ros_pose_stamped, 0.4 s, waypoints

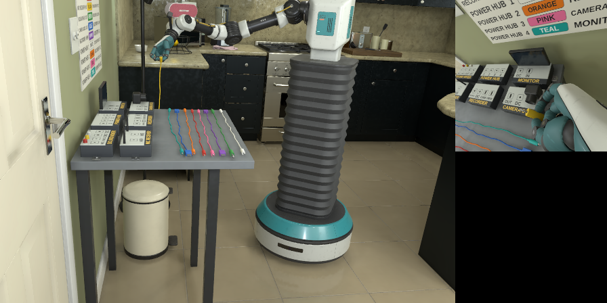R 528 -620 1078, 51 66 -55, 59 -73 -33, 0, tips 10 61 113, 16 82 108, 6 46 74, -10 41 66, -22 39 60. Base. Camera 2173 382 1338, -87 -36 -34, -40 92 6
pose: {position: {x: 0.5276, y: -0.6201, z: 1.0780}, orientation: {x: -0.852, y: -0.219, z: -0.376, w: 0.291}}
gripper: {position: 0.0000}
thumb: {thumb_x: 0.0101, thumb_y: 0.0606, thumb_z: 0.1133}
index: {index_x: 0.0161, index_y: 0.0819, index_z: 0.1078}
middle: {middle_x: 0.0061, middle_y: 0.0459, middle_z: 0.0737}
ring: {ring_x: -0.0098, ring_y: 0.0407, ring_z: 0.0656}
little: {little_x: -0.0215, little_y: 0.0387, little_z: 0.0598}
base: {forward: 0.0000, left: 0.0000, turn_left: 0.000}

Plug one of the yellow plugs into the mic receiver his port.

pose: {position: {x: 0.5272, y: -0.6197, z: 1.0788}, orientation: {x: -0.852, y: -0.218, z: -0.374, w: 0.294}}
thumb: {thumb_x: 0.0115, thumb_y: 0.0740, thumb_z: 0.1039}
index: {index_x: 0.0164, index_y: 0.0768, index_z: 0.1068}
middle: {middle_x: 0.0063, middle_y: 0.0436, middle_z: 0.0739}
ring: {ring_x: -0.0098, ring_y: 0.0408, ring_z: 0.0657}
little: {little_x: -0.0213, little_y: 0.0387, little_z: 0.0598}
base: {forward: 0.0235, left: 0.0145, turn_left: 0.000}
